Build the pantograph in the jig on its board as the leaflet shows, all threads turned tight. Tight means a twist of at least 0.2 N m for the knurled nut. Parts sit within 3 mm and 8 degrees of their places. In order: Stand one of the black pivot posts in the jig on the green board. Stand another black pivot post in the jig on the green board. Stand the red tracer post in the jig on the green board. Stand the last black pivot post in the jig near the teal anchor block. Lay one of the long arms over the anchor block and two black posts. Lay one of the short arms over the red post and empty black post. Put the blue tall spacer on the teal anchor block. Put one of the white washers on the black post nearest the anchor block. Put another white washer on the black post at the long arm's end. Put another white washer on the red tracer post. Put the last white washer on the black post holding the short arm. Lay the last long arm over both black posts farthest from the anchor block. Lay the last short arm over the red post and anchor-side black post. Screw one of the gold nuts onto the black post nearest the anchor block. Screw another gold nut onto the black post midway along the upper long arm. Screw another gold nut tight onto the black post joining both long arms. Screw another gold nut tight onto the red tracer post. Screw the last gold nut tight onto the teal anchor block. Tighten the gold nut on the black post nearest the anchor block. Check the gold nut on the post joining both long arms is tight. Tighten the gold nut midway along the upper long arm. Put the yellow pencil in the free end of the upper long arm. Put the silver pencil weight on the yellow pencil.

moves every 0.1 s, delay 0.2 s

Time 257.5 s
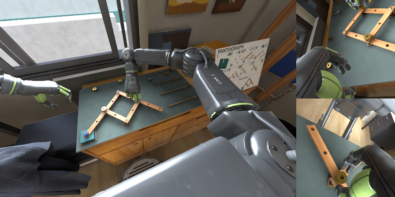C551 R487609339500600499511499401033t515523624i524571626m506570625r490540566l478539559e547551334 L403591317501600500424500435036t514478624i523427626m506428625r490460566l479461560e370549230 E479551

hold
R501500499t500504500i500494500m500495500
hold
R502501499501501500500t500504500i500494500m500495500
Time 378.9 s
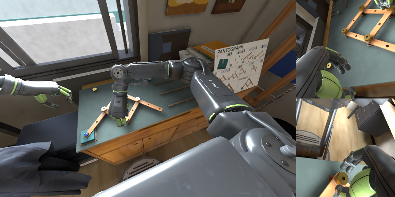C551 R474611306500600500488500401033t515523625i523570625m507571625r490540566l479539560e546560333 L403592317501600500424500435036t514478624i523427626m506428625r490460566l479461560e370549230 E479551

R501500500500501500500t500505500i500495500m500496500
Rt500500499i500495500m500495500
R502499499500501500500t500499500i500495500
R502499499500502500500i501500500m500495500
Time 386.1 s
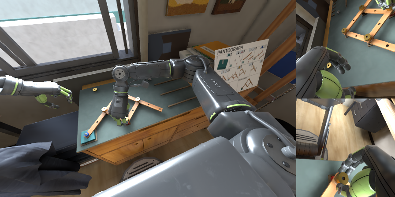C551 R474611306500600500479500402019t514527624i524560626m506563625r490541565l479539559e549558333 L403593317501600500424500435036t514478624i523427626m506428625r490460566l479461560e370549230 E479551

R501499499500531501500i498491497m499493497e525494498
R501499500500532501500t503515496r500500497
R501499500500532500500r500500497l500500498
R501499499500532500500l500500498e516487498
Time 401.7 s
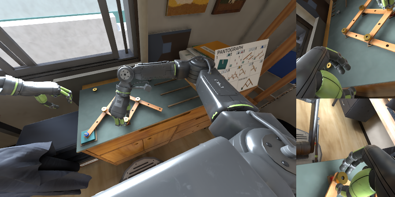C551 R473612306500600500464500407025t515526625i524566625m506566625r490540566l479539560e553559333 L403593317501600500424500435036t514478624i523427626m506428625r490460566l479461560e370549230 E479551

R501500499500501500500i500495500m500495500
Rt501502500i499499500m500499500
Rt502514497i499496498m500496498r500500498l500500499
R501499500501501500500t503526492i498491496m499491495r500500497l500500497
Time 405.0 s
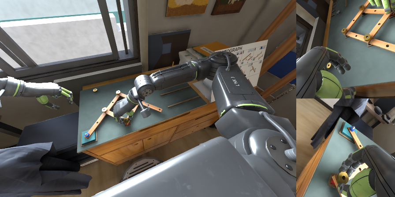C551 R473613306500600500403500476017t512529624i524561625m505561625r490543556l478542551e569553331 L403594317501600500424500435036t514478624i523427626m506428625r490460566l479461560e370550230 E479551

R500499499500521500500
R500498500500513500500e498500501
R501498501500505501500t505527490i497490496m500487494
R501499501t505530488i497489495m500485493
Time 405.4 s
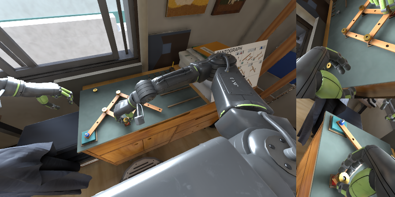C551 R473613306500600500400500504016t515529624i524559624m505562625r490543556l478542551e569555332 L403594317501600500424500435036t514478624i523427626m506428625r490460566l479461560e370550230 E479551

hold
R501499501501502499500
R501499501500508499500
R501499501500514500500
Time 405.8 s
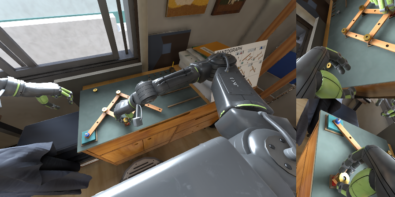C551 R473613306500600500400500508016t515529624i524559624m505562625r490543556l478542551e569555332 L403594317501600500424500435036t514478624i523427626m506428625r490460566l479461560e370550230 E479551

R501499501500517500500
R501499501500517500500
R501499501501511500500
R501499501501505500500
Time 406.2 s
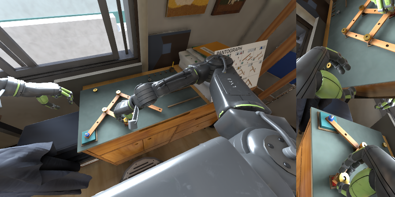C551 R473613306500600499403501525016t515529624i524559624m505562625r490543556l478542551e567557332 L403594317501600500424500435036t514478624i523427626m506428625r490460566l479461560e370550230 E479551

hold
hold
R501499501500506500500
R501499501500511500500
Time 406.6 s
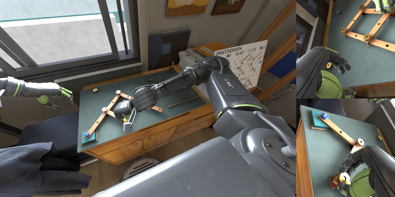C551 R473613306500600500406500534017t514529624i524559624m505562625r490543556l478542551e565558332 L403594317501600500424500435036t514478624i523427626m506428625r490460566l479461560e370550230 E479551

R502499501500513500500
R502499501500513500500
R501499501501508500500
hold
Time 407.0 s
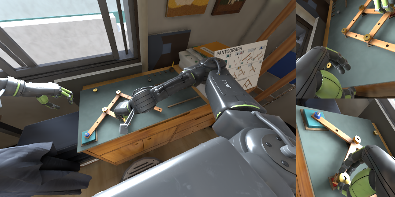C551 R473613306500600500411500546017t513529624i524559624m505563625r490543556l478542551e563559333 L403594317501600500424500435036t514478624i523427626m506428625r490460566l479461560e370550230 E479551

R502499501500501500500
hold
R501499501500501500500
R501499501500505500500i498490496m500483492
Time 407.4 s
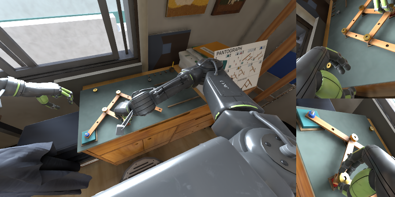C551 R473613306500600500414500552016t512530624i524558624m505563625r490543556l478542551e561560333 L403594317501600500424500435036t514478624i523427626m506428625r490460566l479461560e370550230 E479551

R501499501500508500500
hold
R501499501
hold
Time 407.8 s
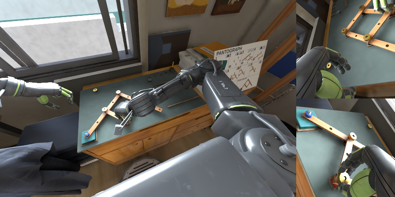C551 R473613307500600500418500557016t511530623i524558624m505563625r490543556l478542551e560561333 L403594317501600500424500435036t514478624i523427626m506428625r490460566l479461560e370550230 E479551

hold
Rt505515496i498495499m501491497
Rt500499500i500499500m500499500
Rt500498500i500502500m500502500
Rt500497500i500504500m499504500
Rt502495500i500509500m500507500r500499502l500499501
Rt503496500i500510501m501506500r500497503l501497503
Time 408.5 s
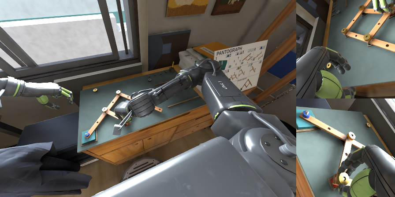C551 R473613307500600500418500558021t511526624i525560624m505564625r490543556l478542551e560561333 L403594317501600500424500435036t514478624i523427626m506428625r490460566l479461560e370550230 E479551

Rt504497501i499507501r500498506l501498505
Rt502500501r500499504
Rt501501500r500500503l500500502
Rr500500502l500500502
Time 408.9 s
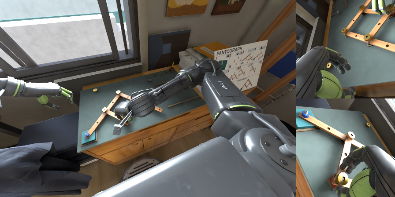C551 R473613307500600500418500558033t514522624i524570625m506570625r490540560l479539555e560561333 L403594317501600500424500435036t514478624i523427626m506428625r490460566l479461560e370550230 E479551

Rr500500502
Rr500500502
Rr500500502l500500502
R502499499500492500500r500500502e508494500
R502499499500476500500r500500502
R502498499500466500500l501500501
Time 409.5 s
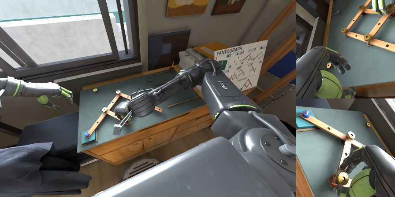C551 R473613307500600500417500556032t514523624i524570625m506570625r490540564l478539558e560561333 L403594317501600500424500435036t514478624i523427626m506428625r490460566l479461560e370550230 E479551

R502499499500464500500
R501499500500473500500
R501498500500488501500
R501499499500497501500
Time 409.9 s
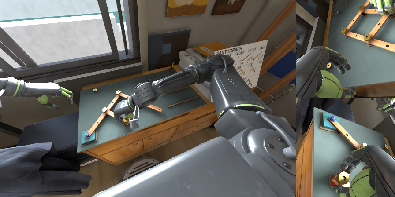C551 R473613306501600500401501513032t514523624i524570625m506571625r490540566l479539559e567556332 L403594317501600500424500435036t514478624i523427626m506428625r490460566l479461560e370550230 E479551

R501499499
hold
Rt501504500i500495500m501495500
R501500500500501500500
R501501500i500495500m500495500
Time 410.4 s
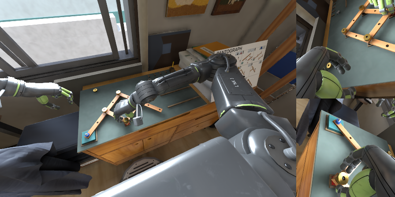C551 R473613306500600500400500507032t515523624i524570625m506570625r490540566l479539560e569555331 L403594317501600500424500435036t514478624i523427626m506428625r490460566l479461560e370550230 E479551

Rt500499500i500495500m500495500
R501499500500501500500i500495500m500495500
Ri500495500m500495500
R501499499i500499499m500499499
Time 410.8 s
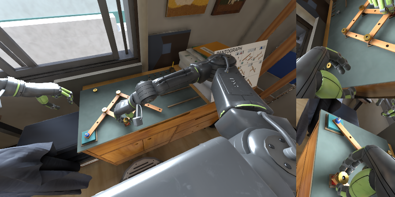C551 R473613307500600500400500508023t515526624i524563626m506564625r490540566l479539560e569555331 L403594317501600500424500435036t514478624i523427626m506428625r490460566l479461560e370550230 E479551

Rt501514497i499494498m499494497r500500499l500500499
R502500499500501500500t502527492i498488495m499488494r500500497l500500497
Rt504534486i497483493m499484492
Rt503532487r500500497
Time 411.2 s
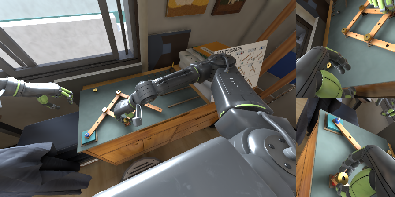C551 R473613307500600500400500509020t515527624i524561625m506562625r490540565l479539559e569555331 L403594317501600500424500435036t514478624i523427626m506428625r490460566l479461560e370550230 E479551

R501499500500501500500t503532487i497482493m499483492r500500497l501501497
hold
Rt502528489i497484494m500484493r500500497
R501499500500505500500t501522493i497488496m501488495r500500497l500500498e499498501
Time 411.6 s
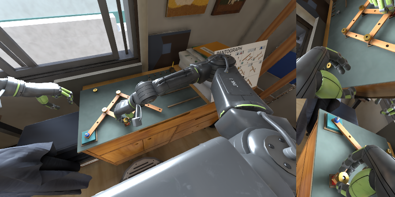C551 R474613307500600500401500510017t516529624i524560625m505561625r490540561l479540555e569556331 L403594317501600500424500435036t514478624i523427626m506428625r490460566l479461560e370550230 E479551

R501499500500512500500l500500498
R501499500501517500500r500501497l500500498
R502499500501519500500l500501498
R502499500500520500500t503525491m499487494
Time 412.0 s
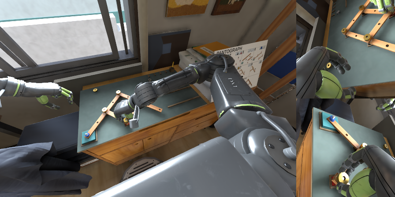C551 R473613307500600500402501522018t514528624i523560625m506561625r491540558l479540553e568555332 L403594317501600500424500435036t514478624i523427626m506428625r490460566l479461560e370550230 E479551

R502499501500520500500t506528489i498487495m499484492r499501499
R502499501500515501500t508531488i498486495m499482492l500501500
R502499501500508500500t510532487i497486494m498480490r499502499
hold
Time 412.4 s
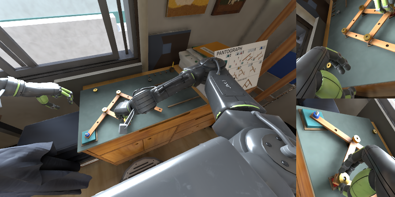C551 R473613306500600500412500548017t510529623i524558625m507563626r490541556l479541551e563559333 L403594317501600500424500435036t514478624i523427626m506428625r490460566l479461560e370550230 E479551

Rt511532487
R503499502
Rt506517495i499493497m501490496
Rt499500500i500499500m501501501
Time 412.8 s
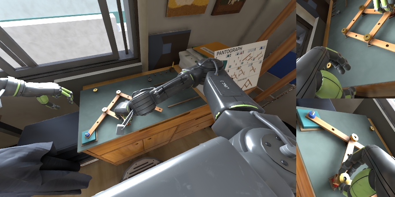C551 R473613306500600499414500551016t511529623i523558625m503562625r490543556l478542551e562560333 L403594317501600500424500435036t514478624i523427626m506428625r490460566l479461560e370550230 E479551

Rt499497500i500501500m501503501
Rt499496500i499503500m501505500
Rt501493500i500509500m501508499r500499502l500499501
Rt503494500i500510499m502507499r501497503l500500503
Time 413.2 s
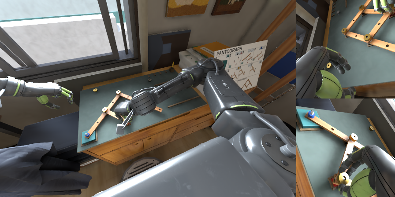C551 R473613307500600499414500552020t510527624i524560625m504564626r490543556l478542551e562560333 L403594317501600500424500435036t514478624i523427626m506428625r490460566l479461560e370550230 E479551

Rt504498501i500510500m502504500r500498506l501498505
Ri500504500m501500500r500499504l500499503
Rt502502501i500500501l501497504
Rr500500502
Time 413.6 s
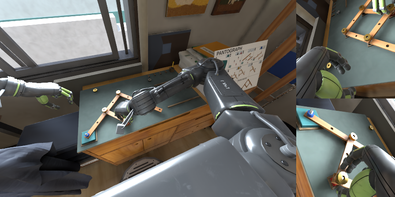C551 R474613307500600499414501552035t513522624i524571625m506571625r490540560l478540555e562560332 L403594317501600500424500435036t514478624i523427626m506428625r490460566l479461560e370550230 E479551

Rr500500502l501499503
Rt501500500r500500502
Rr500500502
Rt510499500
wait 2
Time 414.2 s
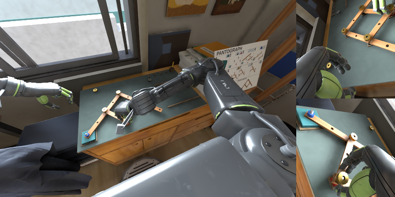C551 R474613307500600499414501552032t515523625i524570626m506570625r490540564l479538559e562560332 L403594317501600500424500435036t514478624i523427626m506428625r490460566l479461560e370550230 E479551

hold
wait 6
Rt494501500
hold
hold
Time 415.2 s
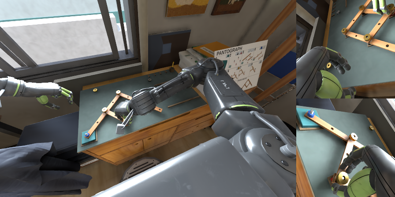C551 R474613307500600499414501552033t524522625i524570626m506570625r490540565l479539559e562560332 L403594317501600500424500435036t514478624i523427626m506428625r490460566l479461560e370550230 E479551

Rt498500500
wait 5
R501499499501487500500t497500500r500500501l500501501
R501498499501475500500e518487499
R502498500500472501500r500500501
